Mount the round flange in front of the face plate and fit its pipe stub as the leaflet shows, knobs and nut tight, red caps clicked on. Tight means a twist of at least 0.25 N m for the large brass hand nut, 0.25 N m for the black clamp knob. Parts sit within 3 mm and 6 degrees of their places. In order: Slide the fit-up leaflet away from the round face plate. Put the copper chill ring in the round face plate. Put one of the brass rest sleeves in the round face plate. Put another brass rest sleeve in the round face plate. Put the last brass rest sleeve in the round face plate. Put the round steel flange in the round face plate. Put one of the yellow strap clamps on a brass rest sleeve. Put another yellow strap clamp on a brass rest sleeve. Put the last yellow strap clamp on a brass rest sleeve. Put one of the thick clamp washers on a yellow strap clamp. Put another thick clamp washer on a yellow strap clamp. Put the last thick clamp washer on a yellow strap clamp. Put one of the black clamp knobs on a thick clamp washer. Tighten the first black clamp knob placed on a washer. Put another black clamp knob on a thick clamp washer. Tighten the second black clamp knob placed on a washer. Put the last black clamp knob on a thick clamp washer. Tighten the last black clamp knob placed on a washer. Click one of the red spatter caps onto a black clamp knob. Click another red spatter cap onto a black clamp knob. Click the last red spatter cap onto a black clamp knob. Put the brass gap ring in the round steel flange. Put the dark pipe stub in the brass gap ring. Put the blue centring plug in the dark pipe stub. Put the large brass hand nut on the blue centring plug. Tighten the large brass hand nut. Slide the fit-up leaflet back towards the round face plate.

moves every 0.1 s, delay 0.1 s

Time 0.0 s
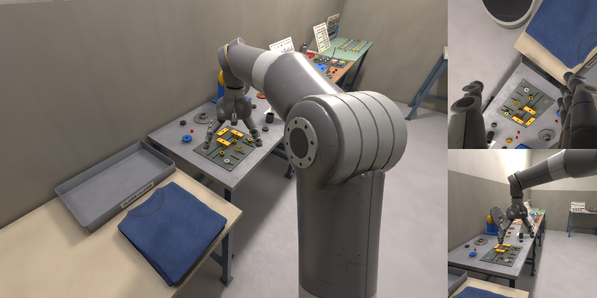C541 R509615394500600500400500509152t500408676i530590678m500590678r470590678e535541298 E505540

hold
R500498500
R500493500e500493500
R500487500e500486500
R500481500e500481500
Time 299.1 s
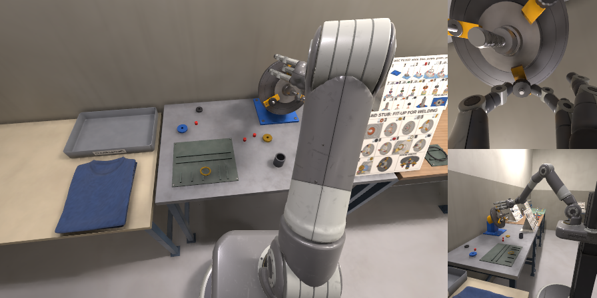C554 R577634451490539591410458508033t500469676i530595676m500526678r470594676e547545320 E500554

hold
R500500501500500500500t500510497m500485495
R500500500500499498500t500504499m500494498
R500499497500495488500t500499500m500501500
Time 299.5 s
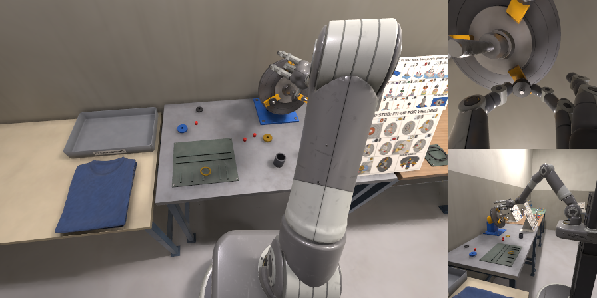C554 R577634451490539591412454510033t500469675i530595676m500526678r470594676e547545319 E500554

R500497493500489476500t500498500m500502500
R501494486501484466500t500497500m500503500
R502491480503481459500t500496500m500504500
R502490479505480457500t500495500i500512494m500507500r500512494e489490487
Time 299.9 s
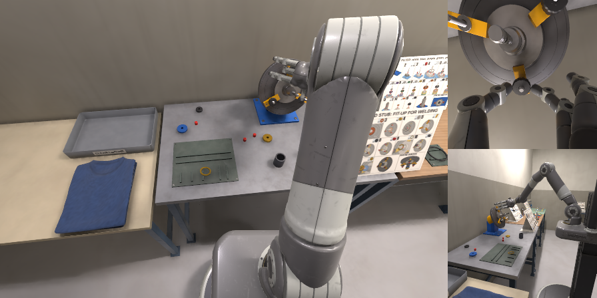C554 R577632446489542590401494491039t500467676i530595676m500529678r470594676e545542315 E500554

R502491480505480457500i500517491m500506500r500517491
R502493482505480457500i500517490r500521488
R503493484505480457500i500516489m500502500r500514491
R502495490505480457500t500499500i500513490r500511492
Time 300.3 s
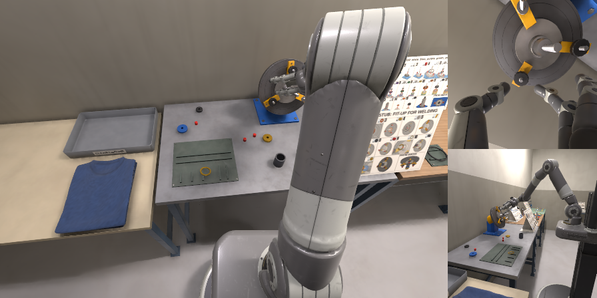C554 R578628437490542590425557465049t500463676i530612667m500535678r470613666e541538310 E500554

R500499496505480457500i500510492r500509493
R500500500505480457500
R501501500505480457500
R501500500505480457500r500501499
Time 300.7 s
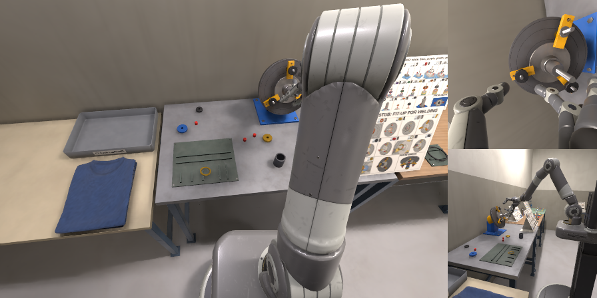C554 R579628436489542590490590457050t500462676i530624658m500536678r470624657e539539310 E500554

R500500500505480458500
R500500501505481457500
R500501503505480457500
R500502506505480457500e490507510
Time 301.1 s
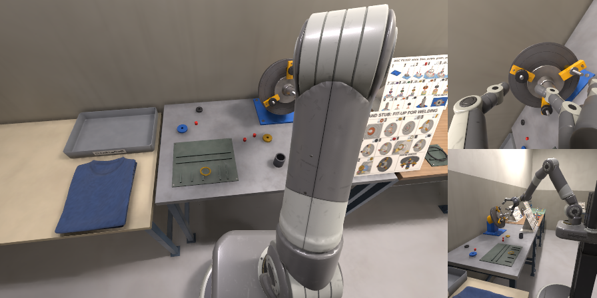C554 R579628436490542590559575472050t500462676i530624657m500536678r470625657e537540312 E500554

R499504509505480456500
R499505511505479455500
R499505512505479455500
R499505512505479455500
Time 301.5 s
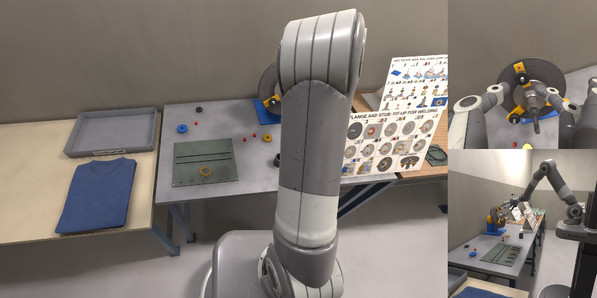C554 R579629440489542590598519503050t500462676i530624657m500536678r470625657e532544318 E500554

R498505512505479455500
R499504512506479455500
R498505511506479455500
R499505511505480455500
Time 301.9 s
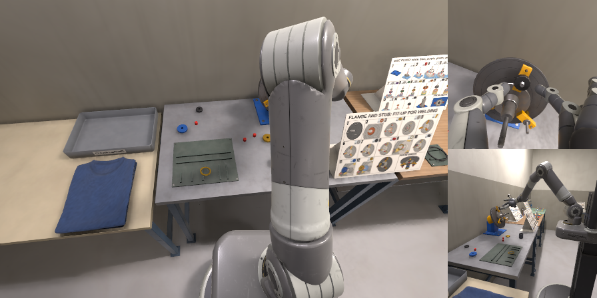C554 R578631446489542590581451532050t500462676i530624657m500536678r470625657e528550324 E500554

R498505510505480455500e485516513
R498504508505479455500e485516512
R499502505505479455500e486513510
R500501503505480457500
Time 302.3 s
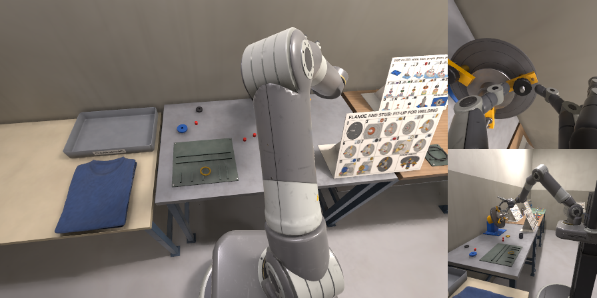C554 R577633449489542590517412544050t500462676i530624657m500536678r470625657e521556329 E500554

R499501503505483463500
R499501502504487472500
R499500501502494486500
hold
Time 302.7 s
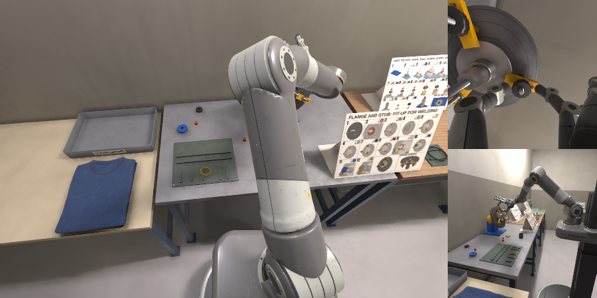C554 R577634451489542590462414535050t500462676i530624657m500536678r470625657e518559331 E500554

hold
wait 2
Rt500502500m500498500
Rt500505500m500495500
hold
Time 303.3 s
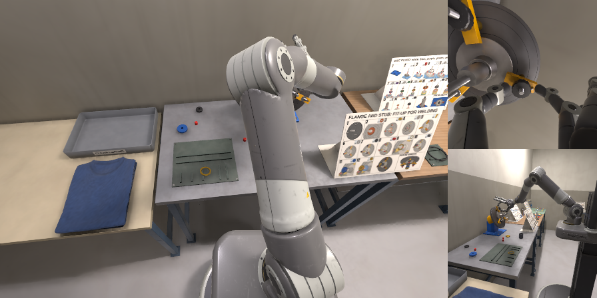C554 R577634451490542590462414535049t500463676i530624657m500535678r470625657e517559331 E500554

R501500500500500502500t500505500m500495500
R501500500498505512500t500501500m500499500
R500500500497511525500t500507498i500498502m500489497r500497502
R500500500496517536500t500517495i500493506m500475492r500493506
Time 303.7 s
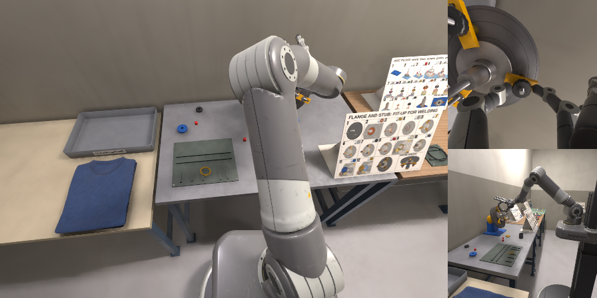C554 R577634451489542590476411539040t500467676i530624657m500530678r470624657e519559331 E500554

R500500500495520543500t500525491i500493506m500464485r500493506
R501500499495521545500t500519494i500492506m500473489r500492506
R501500499495521545500t500514496i500492506m500480493r500492506
R501500499495521546500t500512497i500492506m500482494r500492506
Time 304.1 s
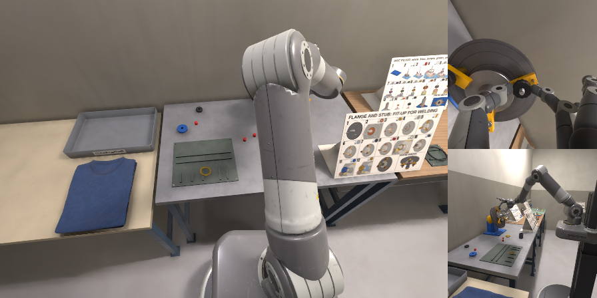C554 R577634451490542590546422541032t500470675i530616664m500526677r470615664e524555328 E500554

R501500499495521546500t500510497i500492505m500484495r500492505
R500501499494521545500t500510497i500492505m500485495r500492505
R500501499494521545500t500509498i500492505m500486496r500492505
R500501499495521546500i500492505m500486496r500492505
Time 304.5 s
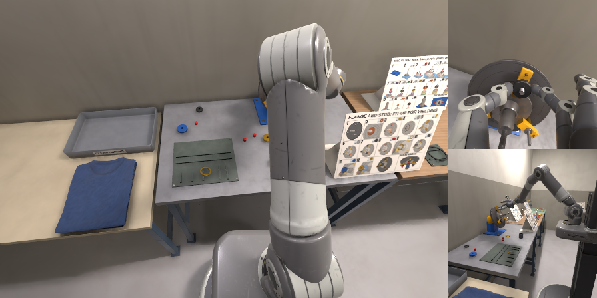C554 R577634451490542590597486517033t500470675i530605672m500527677r470605672e531551325 E500554

R500501499495521546500r500493503e509496497
R500501499495520544500t500508498m500487496r500496502
R499501499495519541500i500499500m500488497r500497501
R499501499497514530500t500507498m500489497r500496501
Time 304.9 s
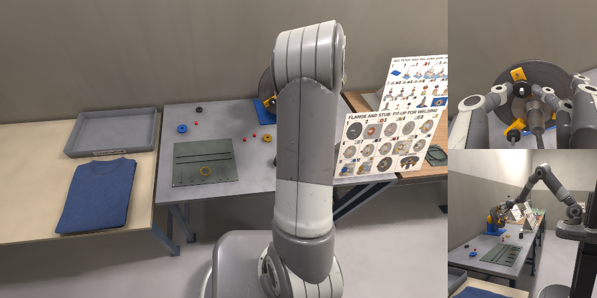C554 R577634451490542590585551486034t500470675i530599675m500527677r470598675e535549324 E500554

R499501499499506513500i500499500r500497501
R499500499499501503500i500497501m500490497
Rt500506498m500491497
Ri500497501
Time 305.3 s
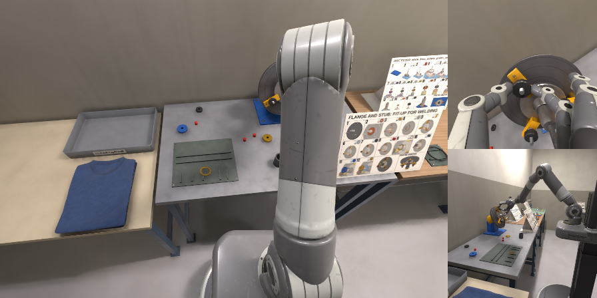C554 R577634451490542590577561480034t500469675i530596676m500527677r470595676e536548323 E500554

hold
R500500500500500500500t500509498m500489497
hold
hold
hold
R500500500
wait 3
Rt500506499m500492498
R499501499500499498500t500502500m500498500
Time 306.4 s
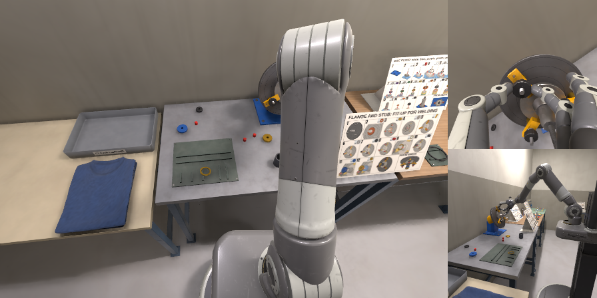C554 R577634451490542590577561480034t500470676i530595676m500527677r470595676e536548323 E500554

R499501499502493487500t500499500m500501500
R499500500503487474500t500498500m500502500
R500500501504483464500t500497500m500503500
R500499501505481458500
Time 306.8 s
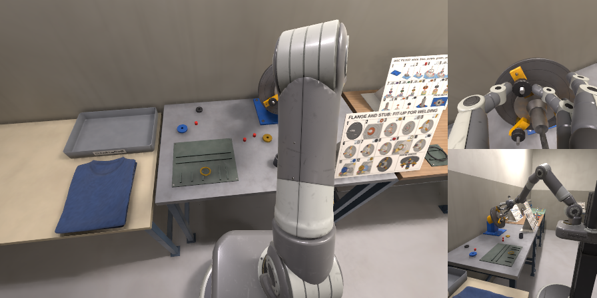C554 R577634451489542590595530497039t500467676i530595676m500530678r470595676e534549324 E500554

R500500500505480456500
R500500500505479455500i500514493m500501500r500513493
R500499500505479455500i500517491m500502500r500517491
R500500500505479455500i500517490r500517490
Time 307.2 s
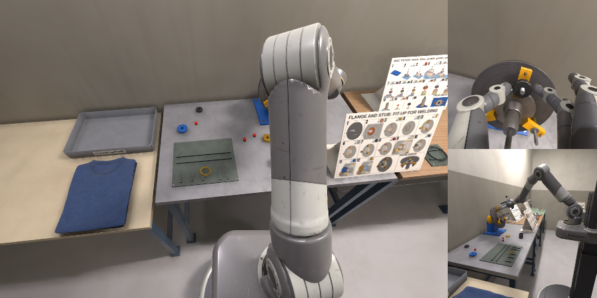C554 R577634451490542590588462528042t500466676i530606671m500531678r470606671e529552326 E500554

R500500500505479455500i500516489r500515489
R499499500505479455500i500513490r500513490e485509506
R500500500505479455500i500509493
R499500500505480456500r500505496
